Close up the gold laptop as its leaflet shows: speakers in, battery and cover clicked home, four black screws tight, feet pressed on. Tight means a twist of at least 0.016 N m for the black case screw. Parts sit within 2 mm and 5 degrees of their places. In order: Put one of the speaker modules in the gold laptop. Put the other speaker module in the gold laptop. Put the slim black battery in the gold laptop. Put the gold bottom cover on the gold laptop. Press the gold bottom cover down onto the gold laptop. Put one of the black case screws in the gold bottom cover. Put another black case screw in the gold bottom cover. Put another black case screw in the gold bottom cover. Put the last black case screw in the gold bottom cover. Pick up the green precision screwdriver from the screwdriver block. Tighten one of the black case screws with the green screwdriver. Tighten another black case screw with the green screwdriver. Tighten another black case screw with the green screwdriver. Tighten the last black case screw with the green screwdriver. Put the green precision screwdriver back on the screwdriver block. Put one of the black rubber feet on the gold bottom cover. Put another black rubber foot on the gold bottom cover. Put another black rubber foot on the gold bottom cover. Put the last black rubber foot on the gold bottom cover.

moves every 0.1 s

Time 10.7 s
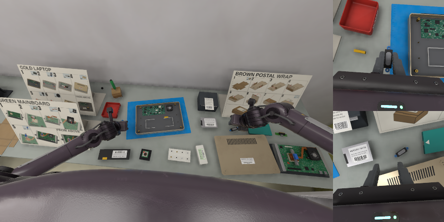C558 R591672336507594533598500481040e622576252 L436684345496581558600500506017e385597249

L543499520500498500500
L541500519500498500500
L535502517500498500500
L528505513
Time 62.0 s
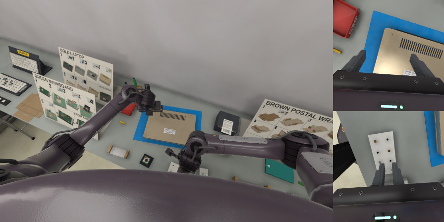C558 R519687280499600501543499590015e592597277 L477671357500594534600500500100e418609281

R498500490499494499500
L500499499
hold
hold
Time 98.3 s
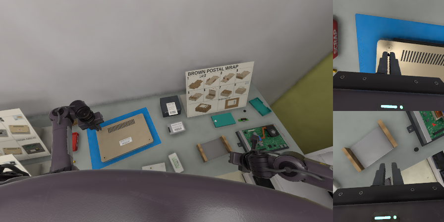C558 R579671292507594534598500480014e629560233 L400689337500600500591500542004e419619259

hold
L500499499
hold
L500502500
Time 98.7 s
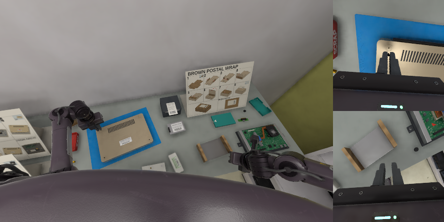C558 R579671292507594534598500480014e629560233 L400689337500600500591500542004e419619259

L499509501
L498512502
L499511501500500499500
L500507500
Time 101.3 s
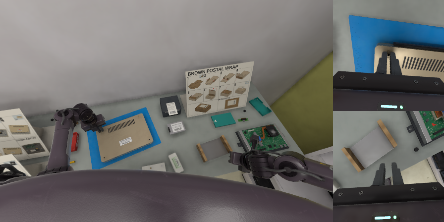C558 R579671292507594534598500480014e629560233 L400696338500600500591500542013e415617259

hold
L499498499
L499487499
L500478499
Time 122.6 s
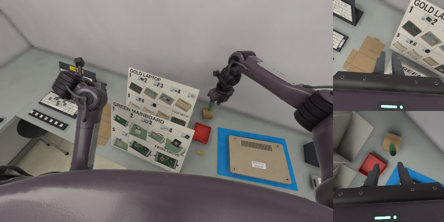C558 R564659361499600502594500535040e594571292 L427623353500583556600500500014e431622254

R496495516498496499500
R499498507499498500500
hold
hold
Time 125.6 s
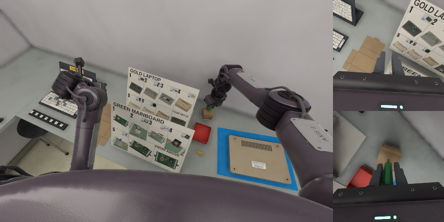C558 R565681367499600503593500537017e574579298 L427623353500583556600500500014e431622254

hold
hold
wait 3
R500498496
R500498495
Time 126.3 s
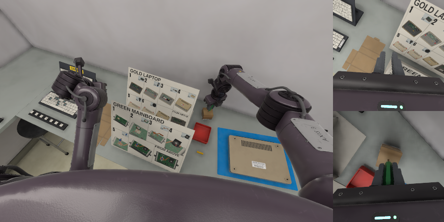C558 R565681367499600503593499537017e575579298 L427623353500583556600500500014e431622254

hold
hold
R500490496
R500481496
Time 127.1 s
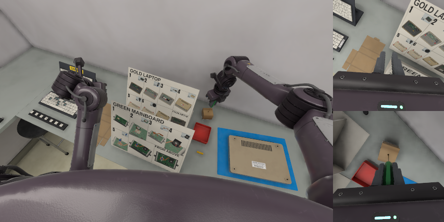C558 R565668366499600503593499537017e585573297 L426623353500583556600500500014e431622254

R500481498
R500488498
R499494498
hold
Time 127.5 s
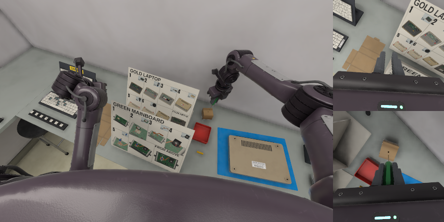C558 R565663366499600503593500537017e587571296 L427623353500583556600500500014e431622254

hold
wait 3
R500499499
hold
hold
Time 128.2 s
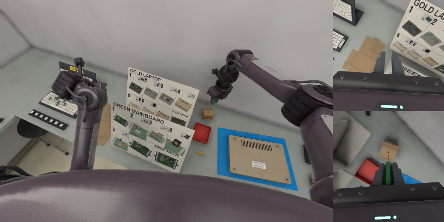C558 R565663366499600503593500537017e587571297 L427623353500583556600500500014e431622254

R499499499
hold
R500497497
R503489488500497500500
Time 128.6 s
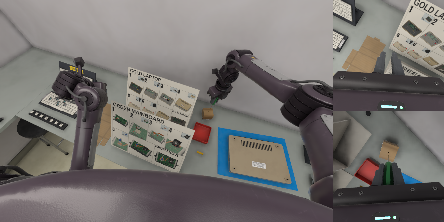C558 R565662366499600503593500537017e587571296 L427623353500583556600500500014e431622254

R506482477500493500500
R510486463500490500500e536490480
R513494451499489500500e539491473
R514499446499489500500e537491470
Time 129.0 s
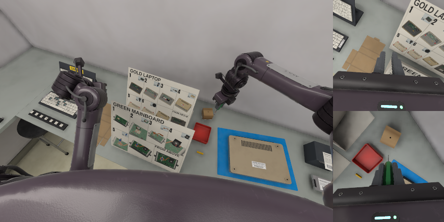C558 R569657351500600503587499550017e603567286 L427623353500583556600500500014e431622254

R513500445499489500500e533488470
R512500446499488500500
R512500447499488500500
R513500447499489500500
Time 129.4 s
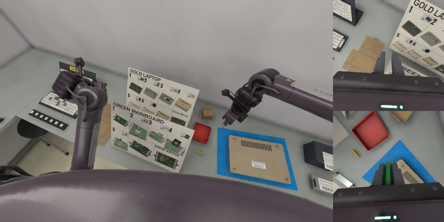C558 R575657328500600502576499564017e617563271 L426623353500583556600500500014e431622254

R513500446499489500500
R513500447499488500500
R513500447499488500500
R513503448499488500500
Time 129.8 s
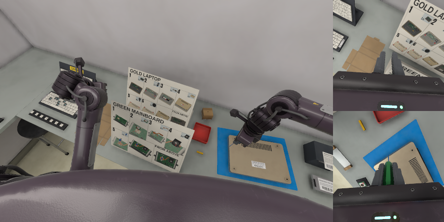C558 R581657304499600501564499577017e626560252 L426623353500583556600500500014e431622255

R511509450499488500500
R509518460500489500500
R507525470500491500500
R505522481500494500500
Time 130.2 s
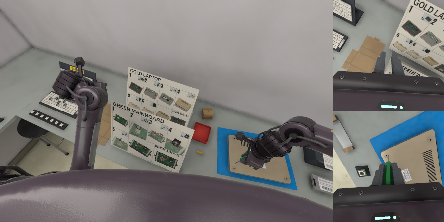C558 R585665287499600500550500587017e629557240 L426623354500583556600500500014e431622255

R502515489500496500500
R500507495
hold
hold
hold
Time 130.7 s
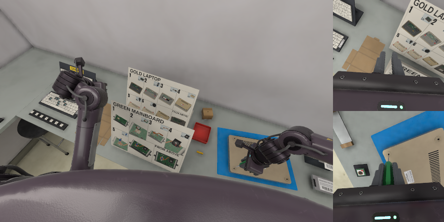C558 R586670284499600500547500588017e629557239 L426623354500583556600500500014e431622255

hold
hold
R499499500
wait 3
R501499498500501499500
R503499497
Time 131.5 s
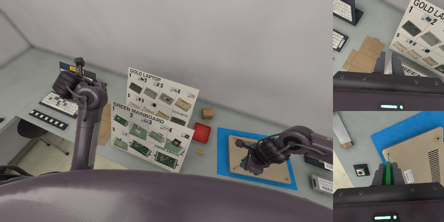C558 R586669284500600500547500588017e629557239 L426623354500583556600500500014e431622255

R502499497500501500500
hold
hold
hold
R499506499
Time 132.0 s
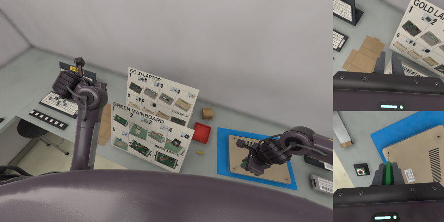C558 R587669283500600500548500588017e629557238 L426623354500583556600500500014e431622255

R499512499
R499511499
R499508499
hold
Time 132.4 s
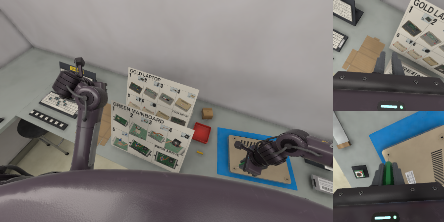C558 R587674283500600500548500588017e628559240 L426623354500583556600500500014e431622255

hold
hold
hold
R498500499
R498501499
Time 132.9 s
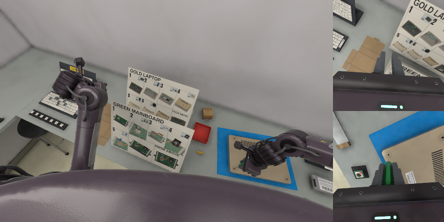C558 R587675283500600500548500588017e628559240 L426623354500583556600500500014e431622255

R499501499
R499501499
R499501499
R499502499
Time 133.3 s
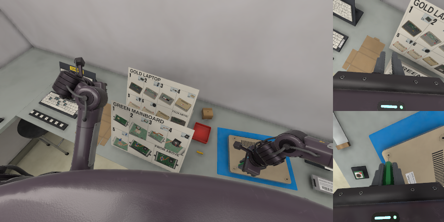C558 R587675283500600500548500588017e628560240 L426623354500583556600500500014e431622255

hold
hold
hold
R500501499
R501500498
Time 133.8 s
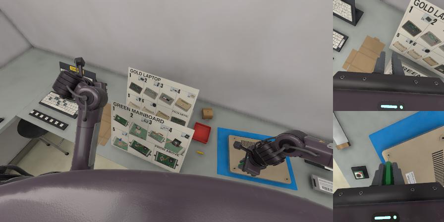C558 R587675284500600500548500588017e628560241 L427623354500583556600500500014e432622255

hold
R500500499
R499501499
R499502499
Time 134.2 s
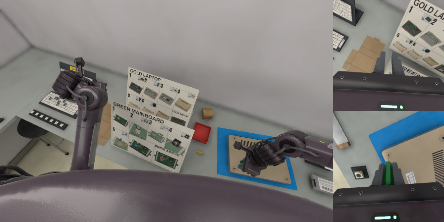C558 R587675283500600500548500588017e628560240 L427623354500583556600500500014e431622255

hold
hold
R499502499500525500500
R499502499500550500500
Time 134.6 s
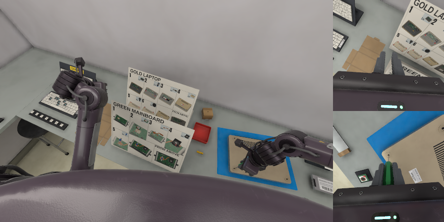C558 R587675284500600500569500572017e628560241 L427623354500583556600500500014e432622255

R499502499500557500500
R500502499500558500500
R500501499500559500500
R500501499500558500500
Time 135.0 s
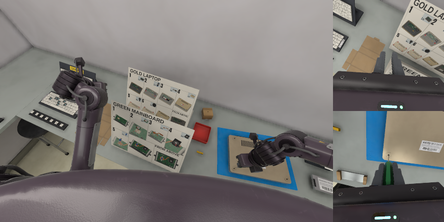C558 R587676284500600500600500492017e628561240 L427623354500583556600500500014e432622255

R499501499500558500500
R499501499500559500500
R499501498500559500500e499501503
R499501498500558500500
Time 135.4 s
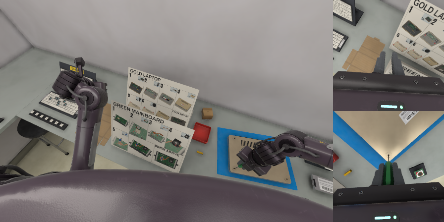C558 R587676283501600500556500417017e628561240 L427623354500583556600500500014e431622255

R499501499500558501500
R499501499500559501500
R499501498500559500500
R498501499500554500500
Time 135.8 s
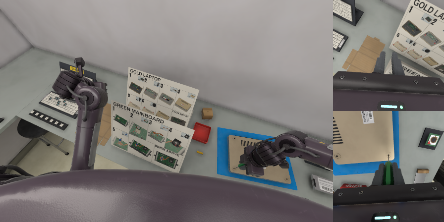C558 R587676283501600500471500404017e628561239 L426623354500583556600500500014e432622255

R499501499500533500500
R499501499500512501500
hold
hold
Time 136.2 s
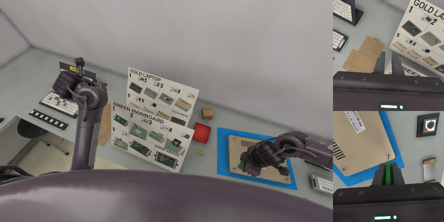C558 R587676283500600500452500412017e628561239 L426623354500583556600500500014e432622255

R498501499500521500500
R498501499500543500500
R498501499500551500500
R499501499500551500500e500500503
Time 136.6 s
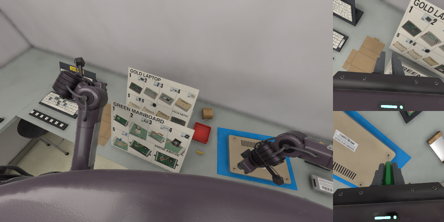C558 R587676283501600500410500456017e628562239 L427623354500583556600500500014e432622255

R499501499500551501500
R499501499500551501500
R498501499500552500500
R498501499500548500500
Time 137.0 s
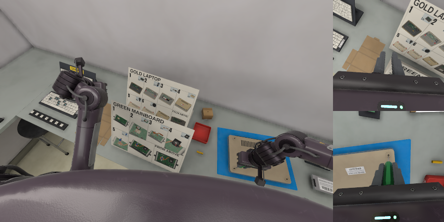C558 R587676283500600500405500532017e628562239 L427623354500583556600500500014e432622255

R499501499500530500500
hold
hold
hold
R499499499
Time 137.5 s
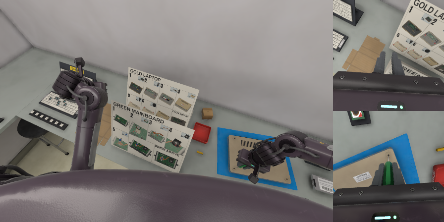C558 R587676283500600500412500548017e628562238 L427623354500583556600500500014e432622255

R499496499500496500500
R500496499500475500500
R500498499500453500500
R500499498500444500500
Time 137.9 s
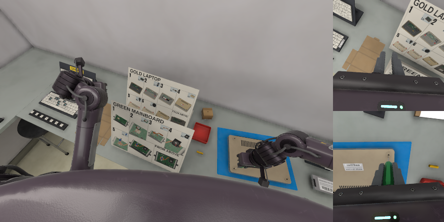C558 R587675283500600500400500501017e628561238 L426623354500583556600500500014e431622255

R500499499500443500500
R500499500500443500500
R499499500500442500500
R499499499500442500500e501497504
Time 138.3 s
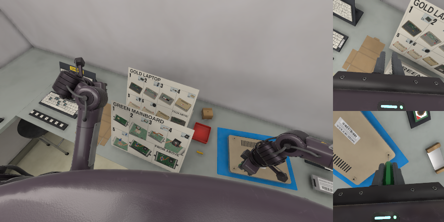C558 R587675283500600499436500423017e628561238 L426623354500583556600500500014e431622255

R500499499501442500500
R500499501501442500500
R498500499500442500500
R498499500500442500500
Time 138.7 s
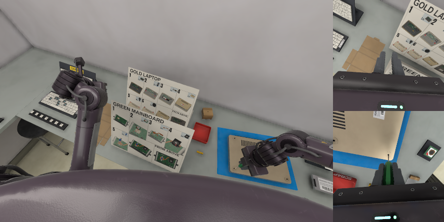C558 R587675283500600500520500402017e628560239 L426623354500583556600500500014e431622255

R499499500500441500500
R499499500500442500500
R499499500500442500500
R499499499501442500500
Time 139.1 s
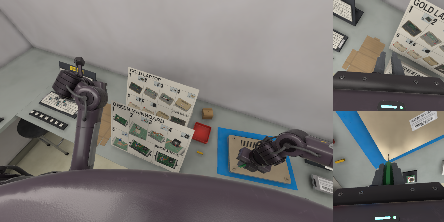C558 R587675284500600500589500455017e628560239 L426623354500583556600500500014e431622255

R499500499501442500500
R498500499500442500500
R498499499500442500500
R499499499500442500500e500497505
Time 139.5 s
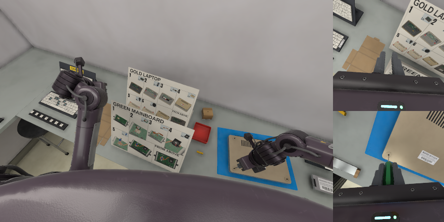C558 R587675283500600500591500541017e628560239 L426623354500583556600500500014e431622255

R499499499500443500500
R499500499500450500500
R498501498500460500500
R499502498500477500500
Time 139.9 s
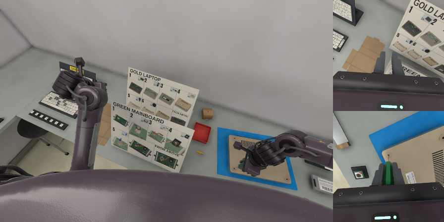C558 R587675283500600500544500590017e628560240 L426623354500583556600500500014e431622255

R499502499
R499501499500499500500
hold
hold
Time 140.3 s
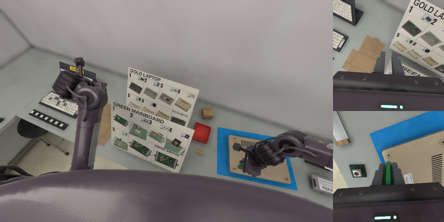C558 R587676283500600500541500591017e628560241 L426623354500583556600500500014e431622255

R499501499500517500500
R499501499500535500500
R500501499500547500500
R500501499500556500500
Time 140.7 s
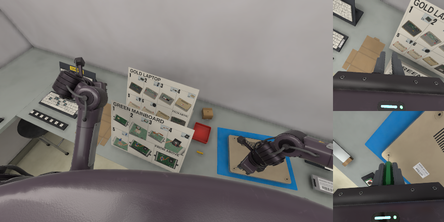C558 R587676283500600500583500555017e628560240 L427623354500583556600500500014e431622255

R500501499500559500500
R500501499500559500500
R500501499500559500500
R500501499500559500500
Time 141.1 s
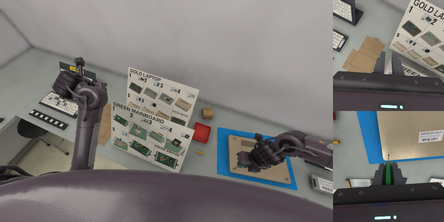C558 R587676284500600500595500469017e628561240 L427623354500583556600500500014e431622255

R500501498500559500500
R500501498500560500500
R500501498500559500500e500499503
R499501498500559500500
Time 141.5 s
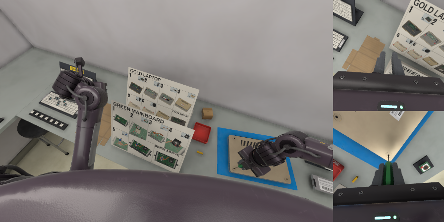C558 R587676283500600500536500407017e628561239 L427623354500583556600500500014e431622255

R499501498500560500500
R499501498500559500500
R499501498500559500500
R499501499500559501500
